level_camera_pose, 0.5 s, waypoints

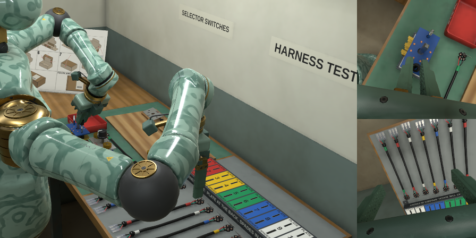R 46 530 853, 0 100 0, -48 0 87, 110. L -279 633 1349, -39 85 36, 68 1 73, 12. Base. Camera 764, 3 41 91, 100 -6 0
R512633463500600500452500587110 L430658587461585536568501573012 B500500500

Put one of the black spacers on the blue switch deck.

L430666587461585536568501573009
